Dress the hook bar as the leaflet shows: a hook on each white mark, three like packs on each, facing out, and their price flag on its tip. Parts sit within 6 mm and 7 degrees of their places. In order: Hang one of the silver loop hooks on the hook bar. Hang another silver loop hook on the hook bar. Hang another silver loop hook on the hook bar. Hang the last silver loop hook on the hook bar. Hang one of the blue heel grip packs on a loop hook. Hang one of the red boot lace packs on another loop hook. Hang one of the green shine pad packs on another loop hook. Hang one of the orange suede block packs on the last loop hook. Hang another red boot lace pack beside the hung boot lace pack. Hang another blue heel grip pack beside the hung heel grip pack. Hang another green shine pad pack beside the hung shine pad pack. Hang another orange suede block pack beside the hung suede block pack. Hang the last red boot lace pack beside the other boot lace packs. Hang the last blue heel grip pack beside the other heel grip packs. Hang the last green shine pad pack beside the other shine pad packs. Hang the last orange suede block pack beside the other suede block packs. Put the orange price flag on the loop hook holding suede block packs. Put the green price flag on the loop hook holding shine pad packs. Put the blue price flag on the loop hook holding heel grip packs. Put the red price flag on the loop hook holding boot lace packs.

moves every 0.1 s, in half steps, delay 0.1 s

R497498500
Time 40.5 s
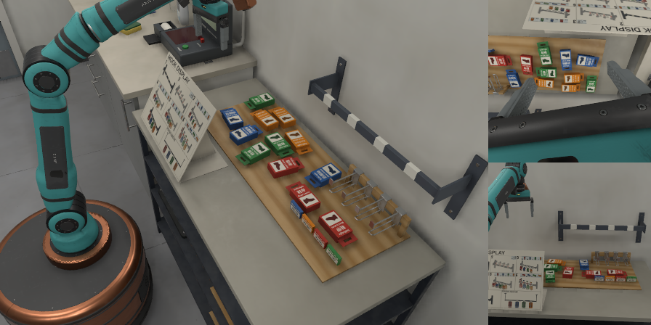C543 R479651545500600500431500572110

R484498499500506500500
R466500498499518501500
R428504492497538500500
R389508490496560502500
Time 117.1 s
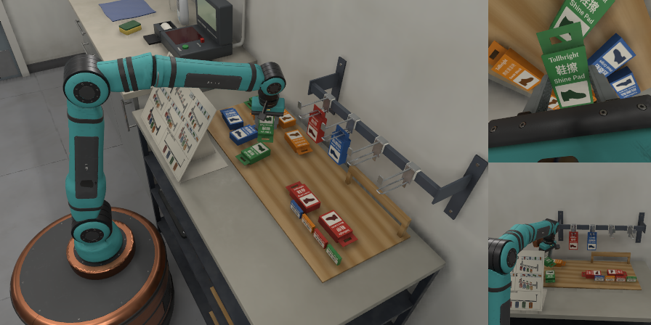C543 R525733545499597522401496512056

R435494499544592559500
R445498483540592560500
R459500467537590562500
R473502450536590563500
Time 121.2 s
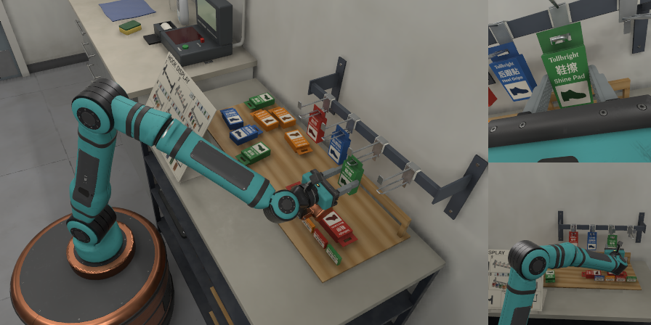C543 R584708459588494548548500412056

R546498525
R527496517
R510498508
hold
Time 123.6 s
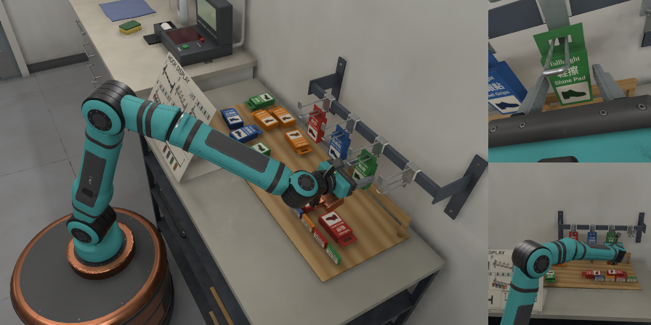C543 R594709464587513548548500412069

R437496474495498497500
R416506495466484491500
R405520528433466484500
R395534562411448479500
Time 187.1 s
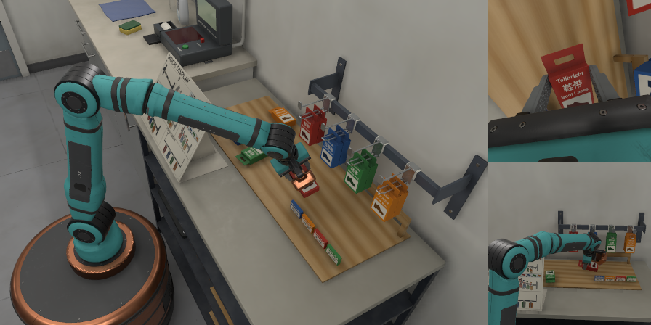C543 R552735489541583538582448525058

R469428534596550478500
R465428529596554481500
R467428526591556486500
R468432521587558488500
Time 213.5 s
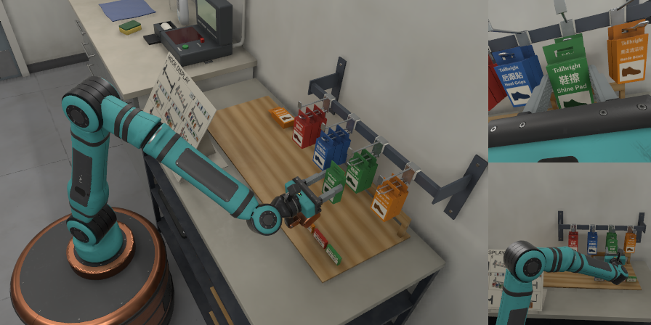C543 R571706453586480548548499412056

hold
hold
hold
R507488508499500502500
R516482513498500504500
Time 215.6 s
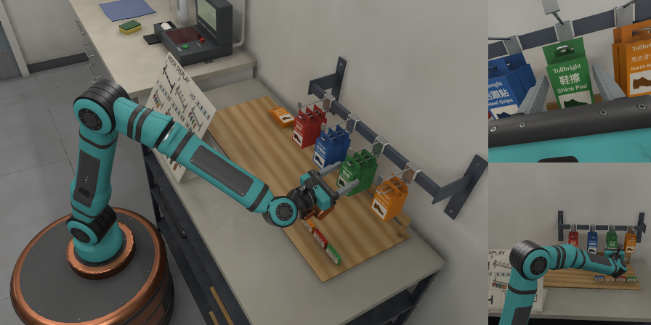C543 R581705458586481547548501412069

R488496493
R477496488
R455496478
R437500477495498502500
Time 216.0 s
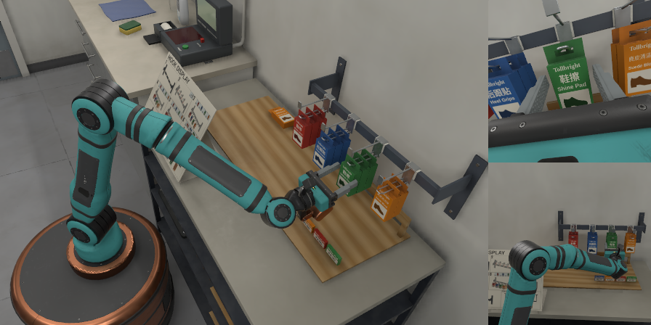C543 R579705457586481547548500412069

R420520509473496520500
R408542552448490540500
R399558590433486550500
R398564607430482547500
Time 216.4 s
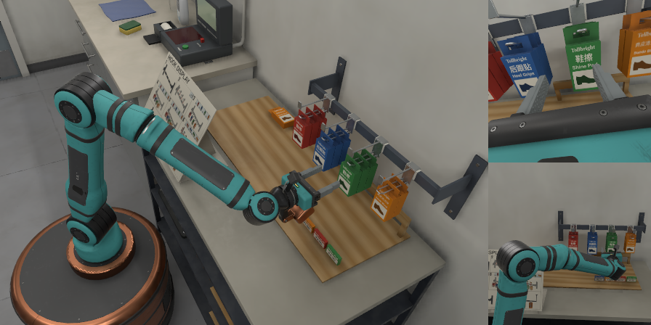C543 R566709460585502552552491415069

R400566617435476539500
R404562624440468537500
R408556631450462535500
R413550636457456534500
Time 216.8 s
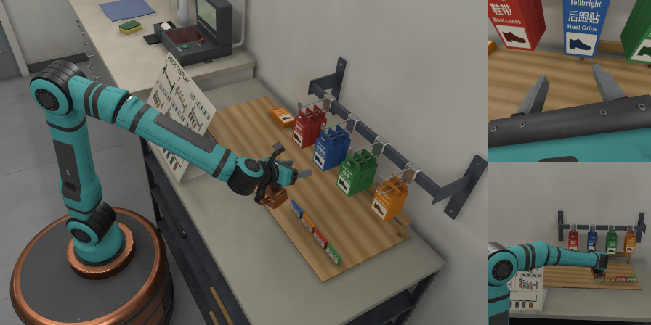C543 R549721481572542555568475431069

R419546644465450536500
R421540648472448538500
R426536650474446541500
R429532651477446542500
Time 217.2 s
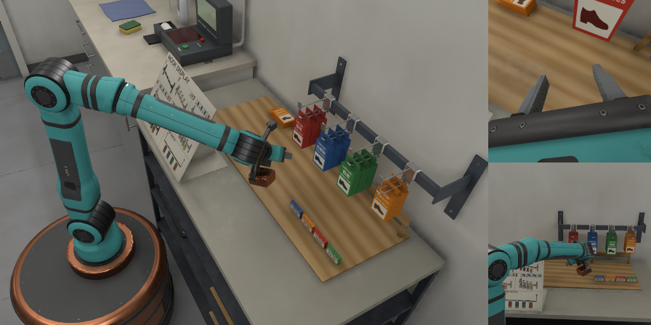C543 R535729505544566560588480458069

R436526651475448539500
R447520654475450533500
R463516655475454522500
R477514658476456514500
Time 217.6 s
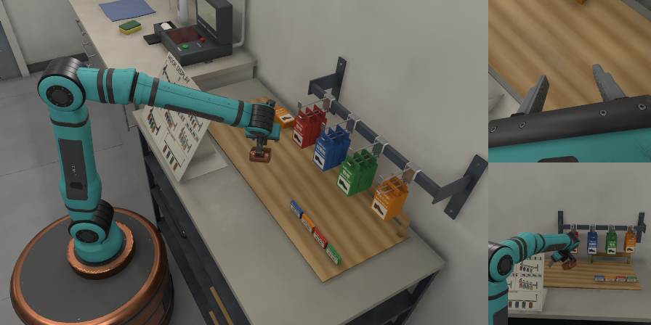C543 R525735531510582556599496488069

R494510657476460502500
R508508656476460495500
R526508651470460489500
R540510647465460487500
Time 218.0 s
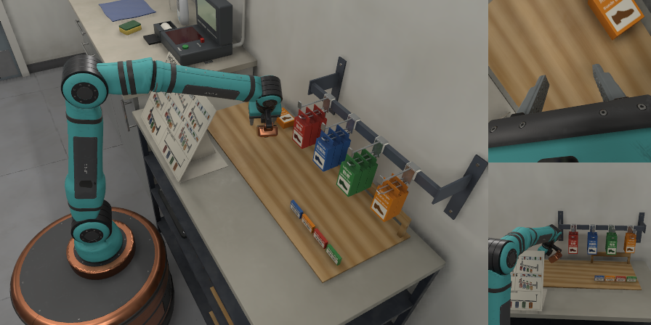C543 R524737558497590543599497513069

R557516637456460485500
R568520624450462485500
R571522605448466485500
R565522584452474487500
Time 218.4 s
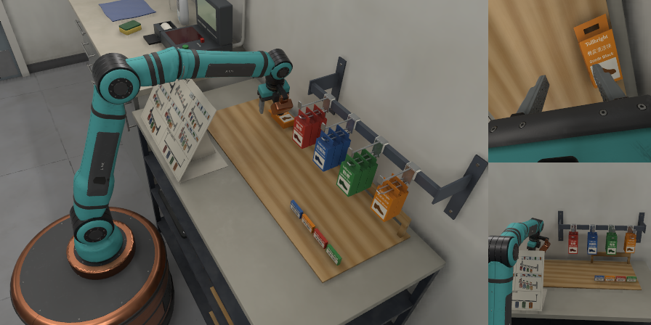C543 R535740581498599516593496537069

R547516557464482489500
R529510536475490492500
R513504518
hold
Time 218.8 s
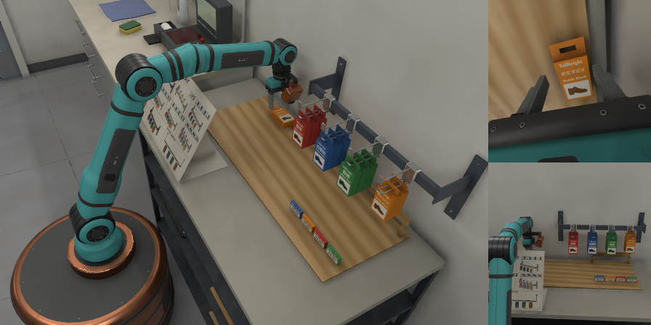C543 R543743591503600494588500548069

hold
hold
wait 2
R496518498501498498500
R497536496
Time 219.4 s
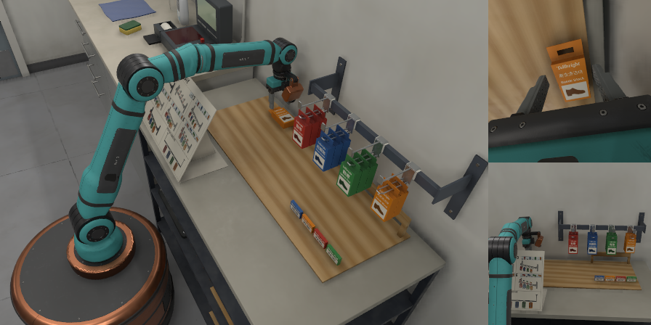C543 R544744592503600493588500548069

R497548496
R499542497
R499528497
R499512497
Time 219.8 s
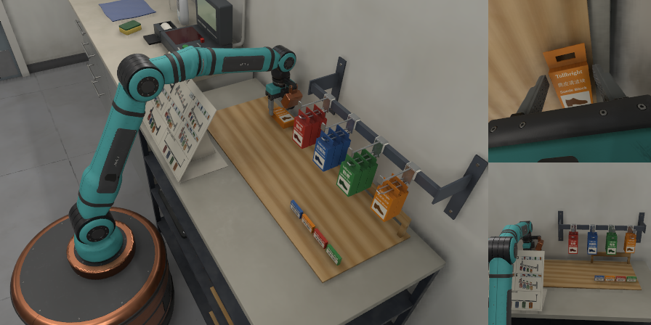C543 R544752591504600494587500548069

R498502499
hold
R497498501500500500491
hold
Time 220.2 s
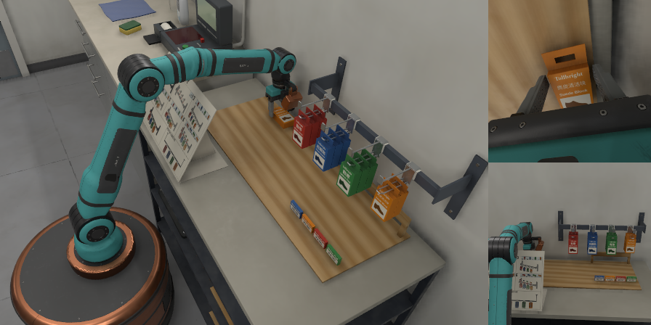C543 R544753591504600494587500548069

hold
R498498499500500500491
hold
hold
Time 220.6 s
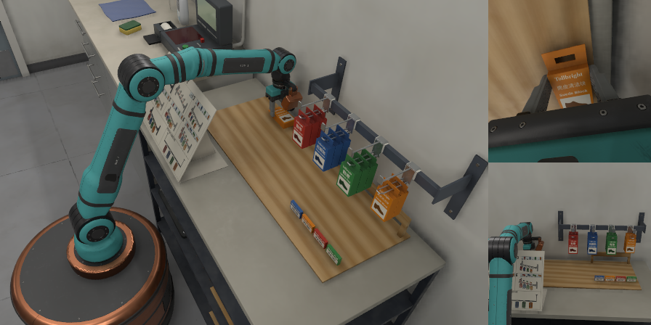C543 R544753591504600494588500548057

hold
R498498499500500500493
R497498501500500500504
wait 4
R498486499500500500492
R496472498
R491450495
R482434488503500499500
R466428466515508497500
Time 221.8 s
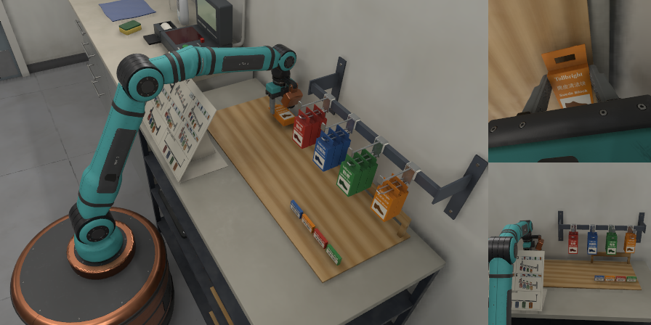C543 R543748591504600494587500548057

R454430438531518497500
R442438405540528497500
R438446382543532499500
R441456370539534500500
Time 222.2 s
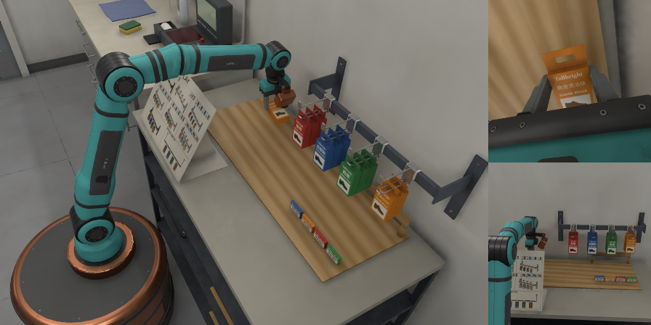C543 R536737579505599511592491537057

R449462362538534501500
R460468356535536500500
R472472351535536498500
R484474347535538498500
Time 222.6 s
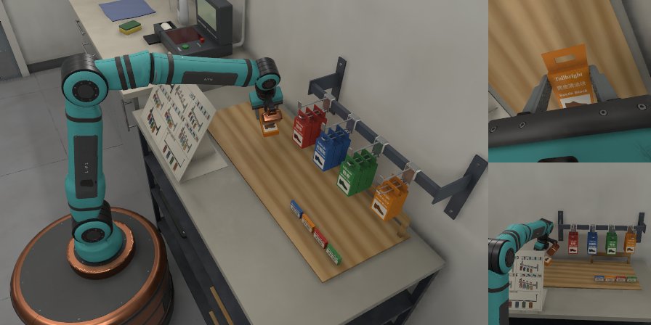C543 R527731555510594533598485514057

R495474347535538496500
R507474346534538494500
R518474346534540491500
R530474345533540491500
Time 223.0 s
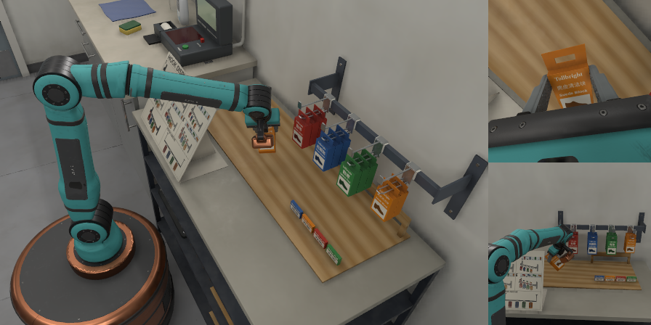C543 R527727528521584549598482488057

R540474346533540491500
R550476348530540489500
R558476350530540489500
R564476351530540488500
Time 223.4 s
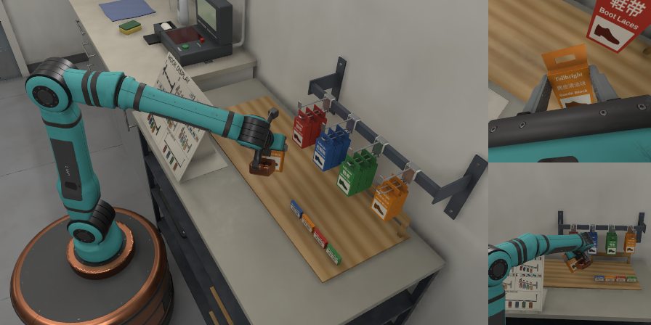C543 R535723501539572558590482461057

R568474353532538487500
R571474353532538487500
R575474354533538485500
R579474354534536482500
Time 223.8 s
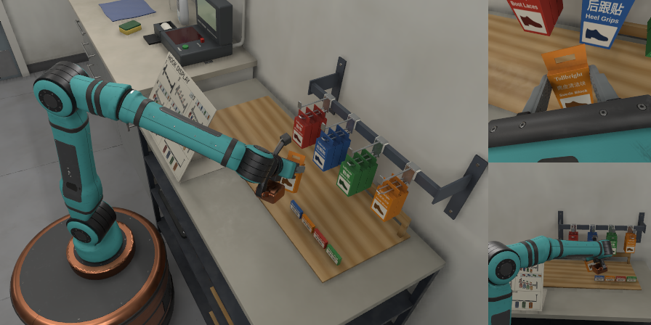C543 R547719475557557559578486439057

R583474356536534480500
R587470359534532478500
R592466364535532478500
R600458372533528476500
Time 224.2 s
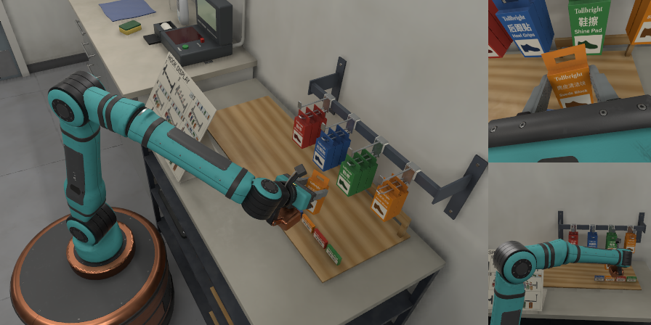C543 R561714450574537556562493422057

R605454384531524473500
R604454409526518472500
R594456434521512475500
R571462463514508480500
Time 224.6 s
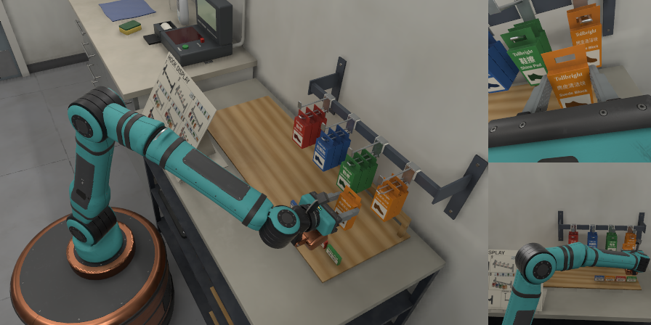C543 R579707431585516550551499414057

R549472482508504486500
R525482496
hold
hold
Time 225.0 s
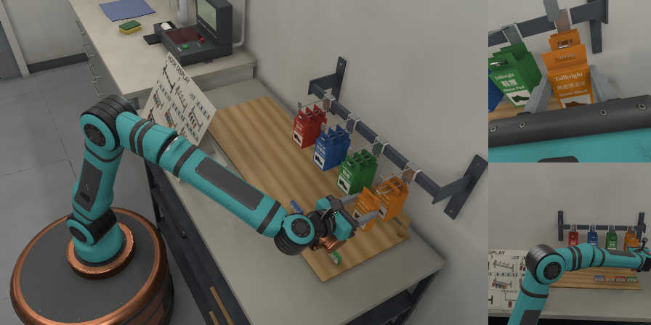C543 R588703427587507548548500412057

hold
hold
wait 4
R503488506
R512482511
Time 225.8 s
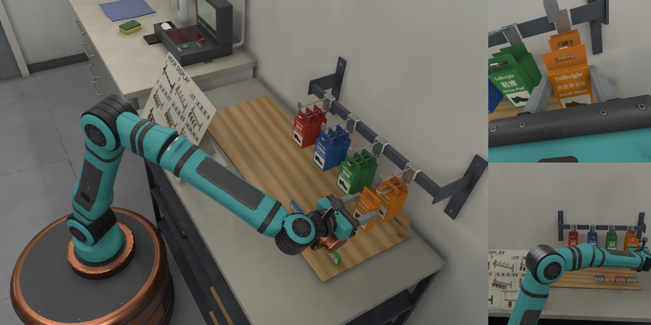C543 R588703427587507548548500413057

R521482516
R525490516
R527498517
R527502517
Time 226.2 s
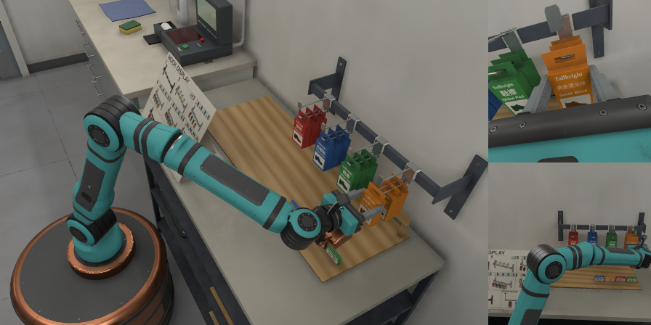C543 R592701430587507548549500413057

R520502513
R514502508
R505500503
R501500503
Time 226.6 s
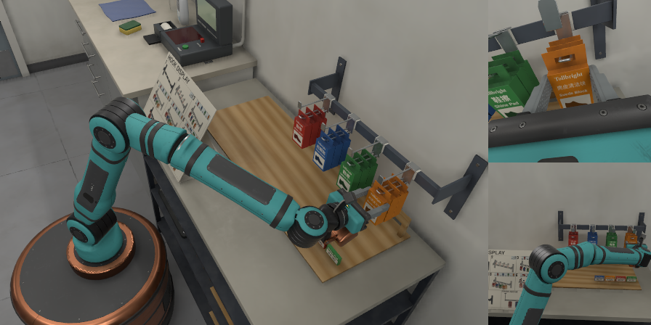C543 R596702432587507548549500413057

hold
hold
hold
R498496499500502500512
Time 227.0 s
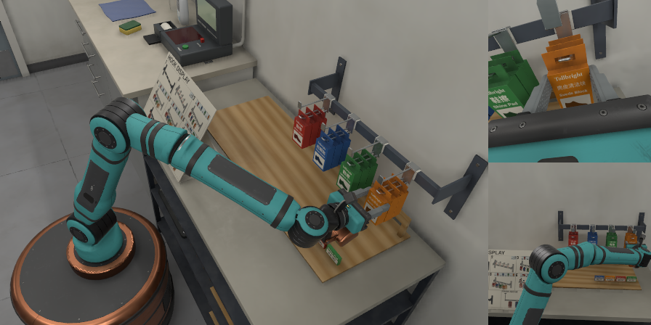C543 R596703432587507548548500413057

hold
hold
hold
R496496500
R487496495
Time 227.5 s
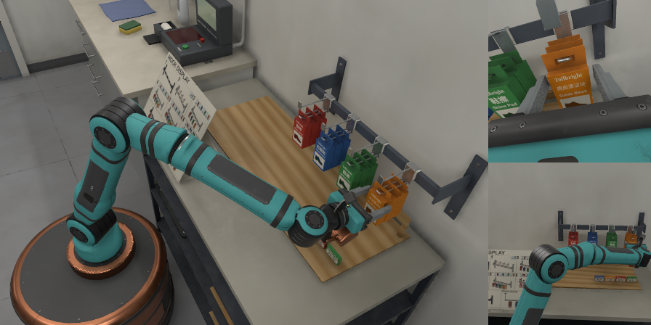C543 R596703432588507548548500412069

R474496488
R455496478
R440500472495498502500
R430520487466490513500
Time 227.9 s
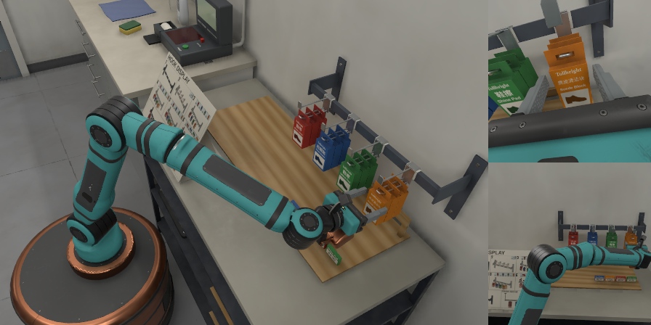C543 R592702429588507547548500412069

R429542509431482526491
R431560532405474534500
R433572543395468536491
R437576548393464537500
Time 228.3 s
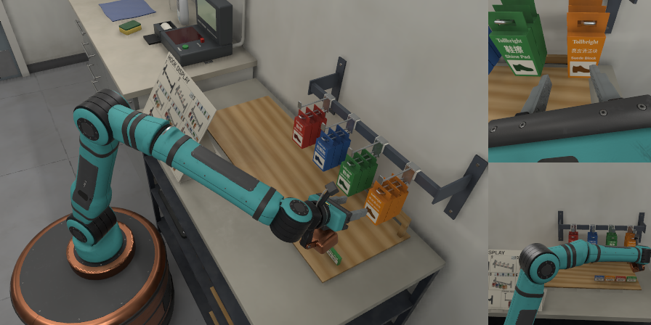C543 R580711431579538548559474423051

R439576548393462538491
R438570545393460536500
R439568542394456535491
R439564539395454538500
